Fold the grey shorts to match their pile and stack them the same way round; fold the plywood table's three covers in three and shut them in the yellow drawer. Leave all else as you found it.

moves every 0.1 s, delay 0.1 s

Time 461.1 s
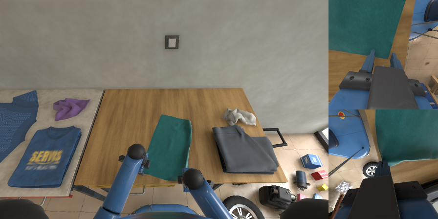C551 R526705298500598521500479598003e570650220 L469711313500600500474500404046e442655238 E500552

L500505500500500500497
L500503500
L500502500
hold
hold
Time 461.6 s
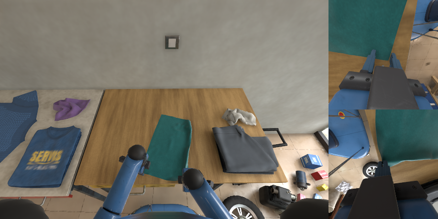C551 R526705298500598521500479598003e570650220 L469713314500600501474501404043e442655238 E500552

L500502499499500500490
L500502499499500500490
L500502499499500500503
hold
L499502499499500500492
hold
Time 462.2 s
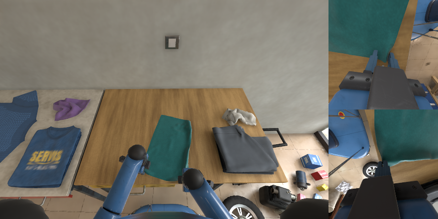C551 R526705298500598521500479598003e570650220 L469713314500600501474501404034e442655238 E500552

L500502499499500500490
L500502499499500500490
hold
L499502499499500500503
L499502499500500501491
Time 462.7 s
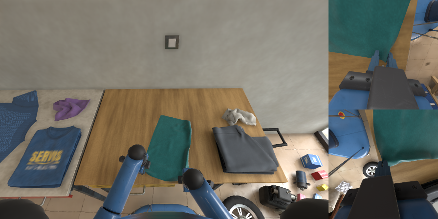C551 R525706298500598521500479598003e570650220 L469713314500600500474500404025e442655238 E500552

L500502500500500501490
L500502500499500500490
L500502500499500500490
hold
L499502499
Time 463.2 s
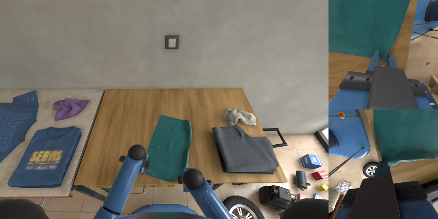C551 R526705298500598521500479598003e570650220 L469713314500600501473500404018e442655239 E500552

hold
hold
L499502499499500500491
L499502499499500500491
L500502499500500500495
hold
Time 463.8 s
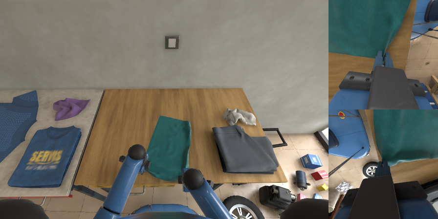C551 R526705298500598521500479598003e570650220 L469713314500600500473500404009e442655239 E500552

hold
hold
hold
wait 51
R500498503501500501500 L500499501500499499500
R500496506 L499495503501499499500
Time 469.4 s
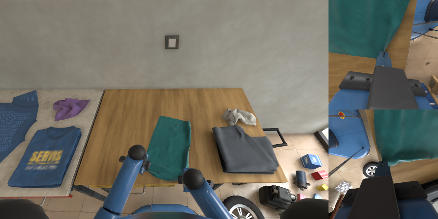C551 R526705299500598521500479598003e570650220 L469713314500600500474500404003e442655238 E500552

R501494510502501501500 L499490505503498498500
R501492514503501502500 L500485505504497497500
R502490517504501503500 L500481506504497497500
R502489519504501503500 L499479508505497497500
R501488520504501503500 L499478510505496496500
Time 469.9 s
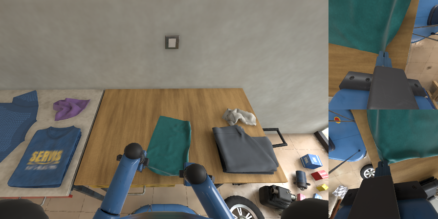C551 R526700307496596526503474596003e566651221 L469704317505600508479509403003e442655237 E500552

R501487521504501503500 L499478510505496496500
R502485522505502503500 L499478512506497496500
R501482523505502503500 L499477514506496496500
R501479524505501504500 L500475516506495495500
R501477525506502504500 L500473519507495495500
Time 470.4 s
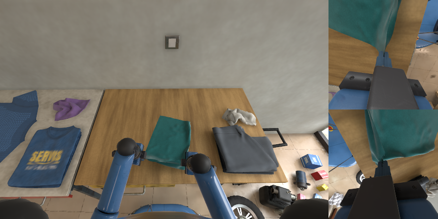C551 R527692318491594534507467594003e561652224 L469692323511598518487520403003e442655237 E500552

R501474527506502504500 L500472522508495495500
R500471529506502505500 L500471523508494494500
R500470530506502505500 L499470525509494494500
R501469531507502504500 L499469527509494494500
R501468531506502504500 L500469528508494494500
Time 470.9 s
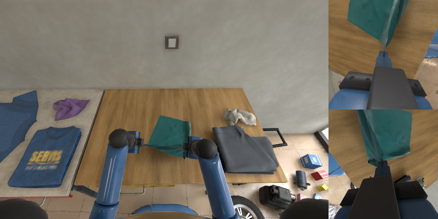C551 R527677334484588545514457589003e556654234 L468676336519592535500536407003e444655243 E500552

R500467531506502505500 L500469528508495495500
R500468531506502505500 L500469528507495495500
R501469531505502504500 L500470528506496495500
R501470530504501503500 L500471527506496496500
R500472529503501502500 L500472526505497497500
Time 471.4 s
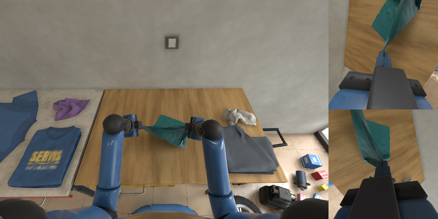C551 R527657353478581555521449583003e551655255 L468657353524583550514548413003e446654259 E500552

R500473529503501502500 L500473526504498497500
R500472529503501502500 L500473527503498498500
R500472530502501502500 L500471529503498498500
R501471532502501501500 L500470532503498498500
R501470534502500501500 L499470533503498498500
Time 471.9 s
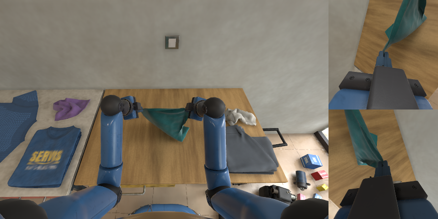C551 R527643368477578559524446581003e549651272 L468643368526579556519552417003e447651274 E500552

R500470534502500502500 L500470533503498498500
R500469534502501502500 L500469534503498498500
R500469533502501501500 L500469534503498499500
R500470532502501501500 L500471532502498499500
R500472531502501501500 L501472531502499498500
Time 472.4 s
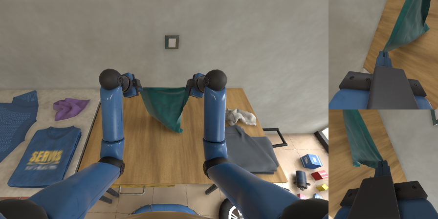C551 R528625389475575562527444578003e547639298 L468625388526575560524555420003e449638298 E500552

R500473529502500501500 L500473530502499498500
R500475528502500501500 L500474529502499499500
R501477525 L500477526502499499500
R501480522501501501500 L500480522502499499500
R500482518502501501500 L500483519502499499500
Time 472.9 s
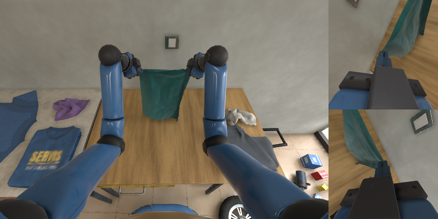C551 R528613403474573563528443577003e547629310 L469613403527573563527557422003e449628310 E500552

R500486514 L500486515
R500490510 L500490510501499500500
R500494506 L500494506
R500497502 L500497503
L500498500
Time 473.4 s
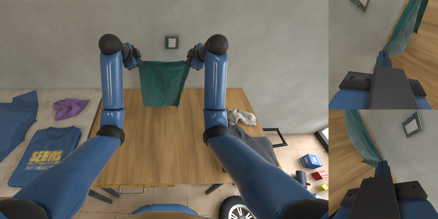C551 R527607410474572564529442576003e547622316 L469607410526572564528558423003e449622316 E500552

hold
hold
R500499500
hold
hold
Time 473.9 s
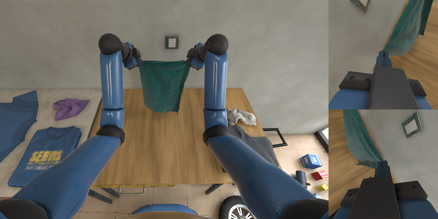C551 R527607410474572565529442576003e547622316 L469607409526572564528558423003e449622316 E500552

hold
hold
hold
hold
hold
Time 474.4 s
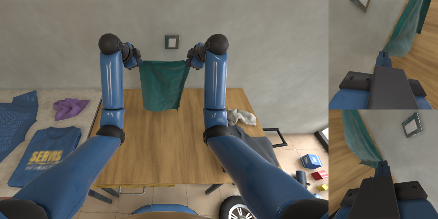C551 R527607410474572565529442576003e547622316 L469607409526572564528558423003e449622316 E500552

hold
hold
hold
hold
hold
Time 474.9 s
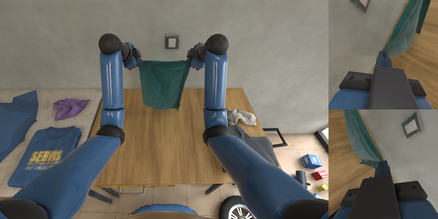C551 R527607410474572565529442576003e547622316 L469607409526572564528558423003e449622316 E500552

hold
R502501499 L501501500
R504502499 L503502500
R506503500 L506504499
R507505500 L507505499
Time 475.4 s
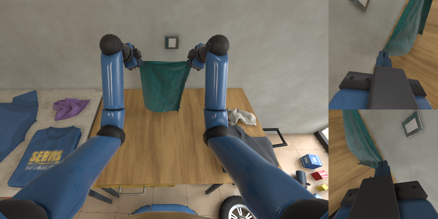C551 R529608410474572565529442576003e547622316 L470608410526572564528558423003e450622316 E500552

R507507499 L508507500
R507508499 L508508500
R506509500 L506509499
R504510500 L503510499
R500511498 L499511498
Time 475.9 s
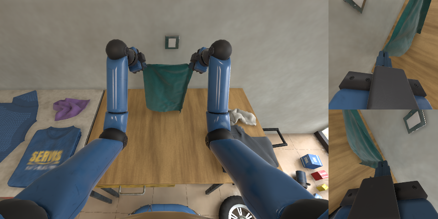C551 R532613410474572564529442576003e550625313 L473613409526572564528558423003e451625313 E500552

R496513496 L496513496
R492516492 L492516493
R489518490499499499500 L489518490499500501500
R487520488 L487520488
R487521486499500499500 L487521486499501501500
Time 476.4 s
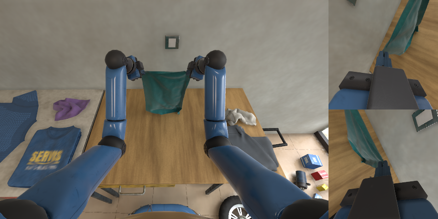C551 R528623405474573564527442577003e548631307 L469623405526573563527557423003e449631307 E500552

R489522484 L488522484
R490522483499499499500 L490521484499500501500
R491522483498499499500 L492521483498500501500
R493521482498500499500 L493521481498501501500
R493521480498499498500 L493522480498501502500
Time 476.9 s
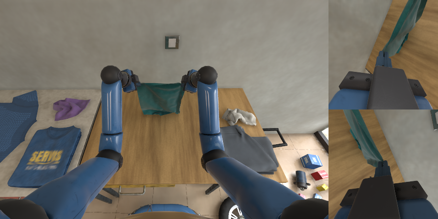C551 R523634397475575562526444578003e546638299 L464634397525575561526556421003e447638299 E500552

R493521478498499498500 L492522478498500502500
R493522477498499498500 L492522477498501502500
R492522476498499498500 L493522476498501502500
R493522475498499498500 L494522475498501502500
R494523475498499498500 L494523475498501502500
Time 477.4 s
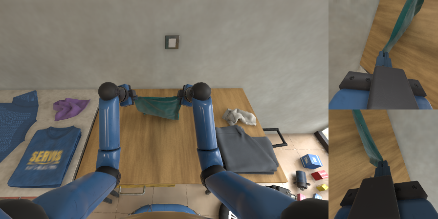C551 R518647383478578558522446581003e545646284 L459647383523578558522554419003e445647283 E500552

R495524475497500498500 L494523475497500502500
R495524475497500499500 L495524475497500502500
R496525473498499498500 L497525474498501502500
R498525472498499498500 L498525472498501502500
R499525471498499498500 L499525471498501502500
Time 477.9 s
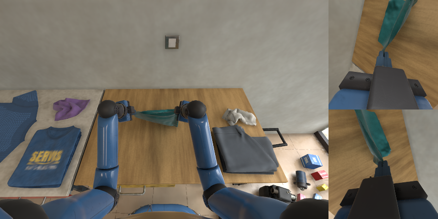C551 R516660370480581555520449583003e546651272 L457660370521581555519551416003e445652270 E500552

R500525471498499498500 L500525471498501502500
R500525471498499499500 L500525471498501502500
R500524472498499499500 L500524472498501502500
R501524472498499498500 L501523472498500502500
R501523471498499498500 L501523471498500502500
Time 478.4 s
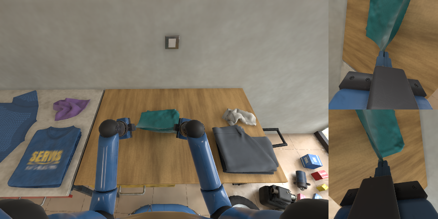C551 R516674354481584552517451586003e550655255 L457674354519584551516549414003e445655252 E500552

R501523471498499498500 L501523471498501502500
R502522471498499498500 L502523471498501501500
R502522471497499498500 L502523471498501501500
R503522471497500498500 L502522471498501502500
R503521472498500498500 L503521472497501502500
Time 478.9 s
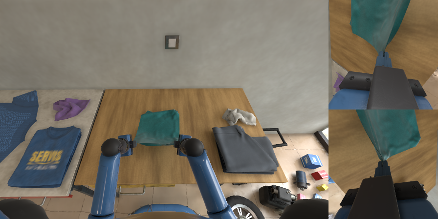C551 R517688336484587547513455588003e556655237 L458688336516587547513546412003e444654230 E500552

R503520472498499498500 L503520472498501502500
R502519474 L503518474498501502500
R502517475499499499500 L502517475
R502516475498499499500 L502516475499500501500
R502516475 L502516475499500501500
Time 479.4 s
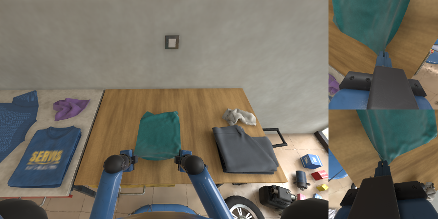C551 R519698322486589544511457590003e563652225 L459698321514589544510543410003e441650216 E500552

R502516475499500499500 L501516475499500501500
R502515475499500499500 L501515475499501501500
R501514477 L502513477
R501512480499499499500 L502512480499500500500
R501508486 L501509486
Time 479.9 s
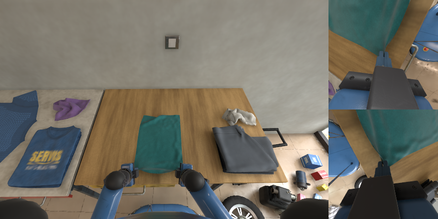C551 R520707309487589543510458590003e572648218 L460706309513589543509542410003e436645206 E500552

R501505491 L500505491499500501500
L500502496
R500501499
hold
hold
R499497502499500499500 L500497502499501501500
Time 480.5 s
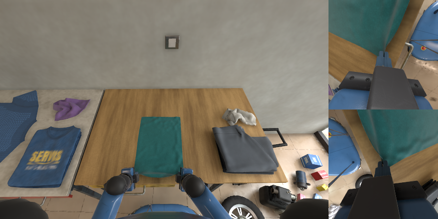C551 R520708306487590543509458590003e574648216 L460708306512590542509541409003e435645204 E500552

R499494504497500497500 L501494504498501502500
R500490508496499496500 L501490507497501504500
R500487511495498495500 L500488511495502506500
R499485513494498494500 L500486513494502506500
R499484514494498493500 L501485514494502506500
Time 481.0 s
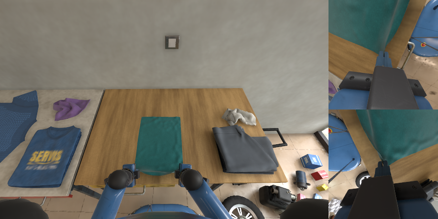C551 R520703310493593536505464593003e567651224 L460703310507593536504536407003e435649213 E500552

R500486515494499494500 L501486514493501506500
R500488515494499495500 L501487515493501505500
R499489515494499497500 L501489515494501503500
R499491515494500499500 L500491515494500502500
R500492516494500499500 L500492516493500501500
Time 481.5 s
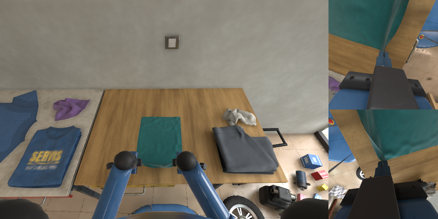C551 R519696317500596526500474596003e559654234 L461696317500597526499526403003e439653226 E500552

R500491517494500499500 L500492518493500501500
R500492518493500500500 L500492519494500500500
R501493519493500500500 L500492519494500499500
R501494519494500500500 L500494518493500499500
R500495519494500501500 L500495518493500500500
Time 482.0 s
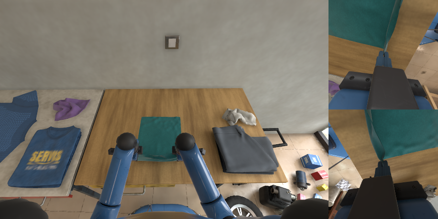C551 R519692328501599513500487599003e550655252 L461692328499599513499513401003e445655248 E500552

R500496518494501501500 L500496518494500500500
R500497518494501500500 L500497519495500500500
R500500518494500500500 L500500518495500500500
R500502518494500500500 L500502518494500500500
R500504518495500500500 L500504518494500500500
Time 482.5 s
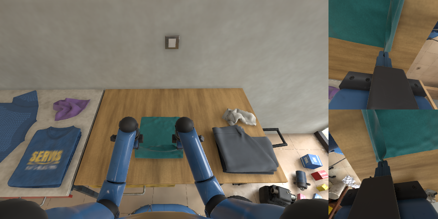C551 R520691339500600501500499600003e545652267 L461691338500600501499501400003e448653264 E500552

R500506518495500500500 L501506518495500500500
R500508518495500500500 L501508518495500500500
R500509517495500500500 L500509517495500500500
R500510516495500500500 L500509516496500500500
R500510516496500500500 L500510516496500500500
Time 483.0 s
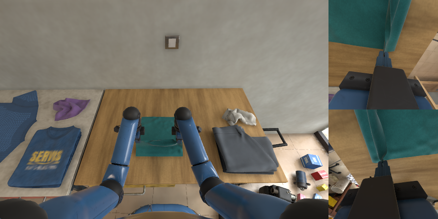C551 R519695348500600491500509600003e543649277 L461695347500600491499491400003e449650275 E500552

R500509515497500500500 L500510515496500500500
R500509513496500500500 L500510513496500500500
R500510512496500500500 L500510513497500500500
R500511512497500500500 L500510512497500500500
R500512512497500500500 L500512511497499500500
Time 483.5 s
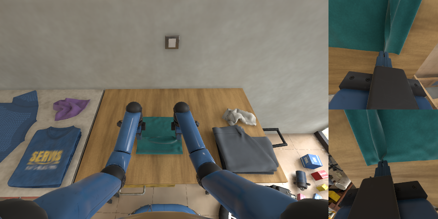C551 R519701356500599483500517599003e541644289 L461701356500599483499483401003e450645287 E500552

R501513511497500500500 L500513511497499500500
R501512510497500500500 L500512510497500500500
R500511509498500500500 L500511509497500500500
R499508506499500500500 L500508507
R500505503499500500500 L500504504
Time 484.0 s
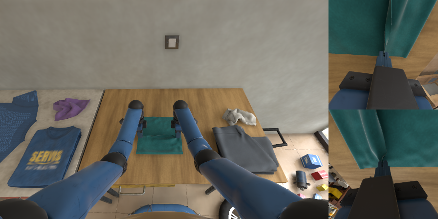C551 R520708362500597477500523597003e539637299 L461708361500597476500476403003e451639297 E500552

R500501502 L500502501500500500500
L500500500
hold
hold
R500501501500500500506 L500501500500500500506
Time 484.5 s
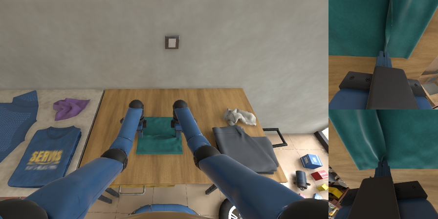C551 R520709363500597476500524597003e539635301 L461709363500597476500476403003e451638299 E500552

R500502501500500500513 L500502501501500500513
R500502502501500500500 L500502502
R500502503502500500500 L500501503501500500500
R500501504503500500500 L500500505502500500500
R500500506503500500500 L500501505503500500500
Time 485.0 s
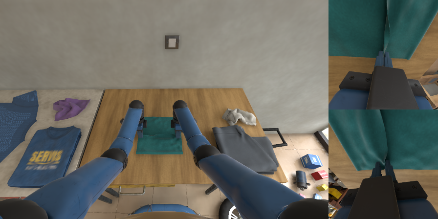C551 R520710364500598478500522598016e539635301 L461710364500597478500478403016e451637299 E500552

R500500508504500500500 L500501507505500500500
R500500509506500500500 L500500509506500500500
R500500510506500500500 L500499510506500500500
R500500510506500500500 L500499511506500500500
R500500511506500500500 L500500511506500500500
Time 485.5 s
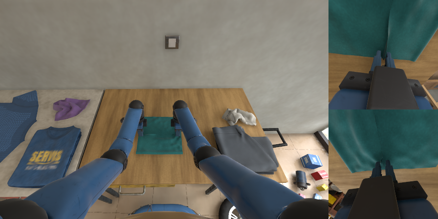C551 R520710368500599486500514599016e539636301 L461710368500599486500486401016e451638298 E500552

R500499511505500500509 L500499511505500500510
R500495511505500500500 L500495511504500500500
R500490511504500500519 L500490511504500500519
R500485510504500500500 L500485511504500500500
R500481510504500500528 L500482510504500500515
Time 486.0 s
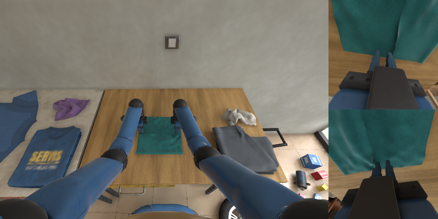C551 R519708375500600495500505600016e539635301 L461708374500600495500495400029e451638299 E500552

R500484508 L500483508503500500500
R500488506502500500500 L500488505502500500500
R500493503 L500494503
hold
hold
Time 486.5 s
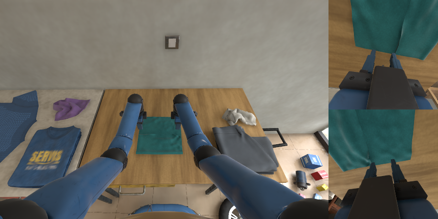C551 R519701379500600500500500600044e539635301 L461701378500600500500500400044e451637299 E500552

hold
L501499500
hold
R500499500e500506500 L500499500e500507500
Re500512500 Le500512499
Re500514500 Le500514499
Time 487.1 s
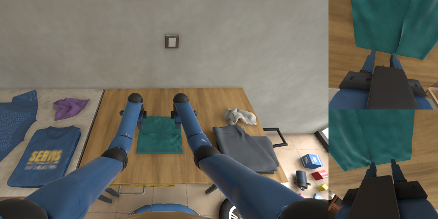C551 R519699379500600500500500600044e539634301 L461699379500600500500500400044e451637299 E500552

Re500514500 Le500514500
Re500516500 Le500516501
Re500518501 Le500517501
Re500518501 Le500518502
Re500518502 Le500518502
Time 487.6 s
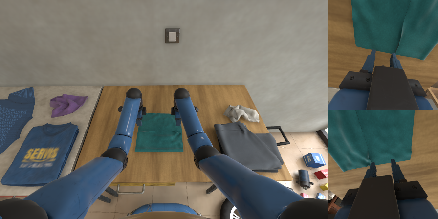C551 R519690379500600500500500600044e539634301 L461690378500600500500500400044e451636299 E500552

Re500518503 Le500518503
Re499518503 Le500518503
Re499517503 Le500517503
Re499516504 Le500516504
Re499515504 Le500515504
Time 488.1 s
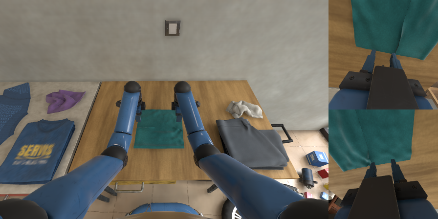C551 R519679379500600501500499600044e538634302 L461679378500600500500500400044e451635301 E500552

Re499513503 Le500513504
Re499510503 Le500511503
Re500508502 Le500508502
R500501499 L500501499
Re500503501 Le500503501
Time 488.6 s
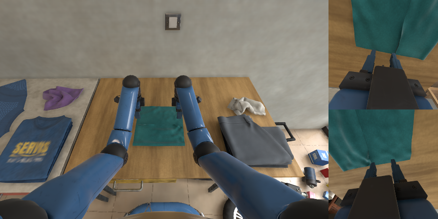C551 R519671379500600500500500600044e538633303 L461671378500600500500500400044e452635302 E500552

hold
L500500500
hold
L500500500
hold
R501500501 L500500501
R502500505 L500500505
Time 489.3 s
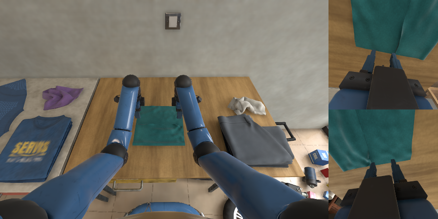C551 R520671379500600500500500600044e538633304 L461671379500600500500500400044e452635303 E500552

R502501511 L501501511
R503502518 L502502518
R505503523 L502503523
R506502526 L502502526
R505502526500500500500 L503502527
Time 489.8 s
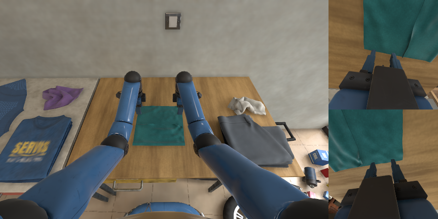C551 R522672389500600500500500600044e538625312 L462672389500600500500500400044e453627311 E500552

R505502525 L503502526
R504502522500500500500 L502502522
R503501516 L501501516
R502500509 L501500509
L500499503
